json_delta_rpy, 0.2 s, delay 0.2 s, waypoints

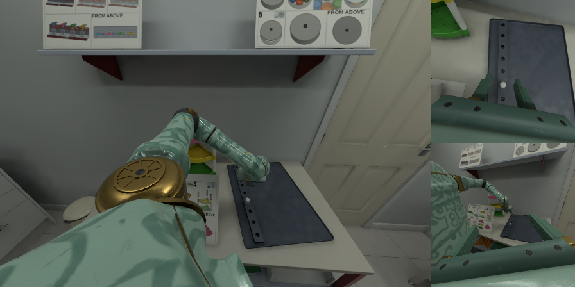R 344 -162 443, 1 100 -7, 99 0 17, 110. L 406 468 180, 27 46 -85, 86 -51 -1, 48. Base. Head 66 32. Camera 63 81 696, 35 77 -53, 91 -41 0

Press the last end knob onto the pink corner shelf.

{"right": {"position": {"x": -0.2, "y": 0.2, "z": 0.2}}, "left": {"position": {"x": 10.9, "y": -14.3, "z": -78.5}, "rotation": {"roll": -0.6, "pitch": 0.3, "yaw": 0.6}}, "base": {"forward": -0.4, "left": 0.2, "turn_left": 0.0}, "head": {"pan": -0.2, "tilt": 0.1}}
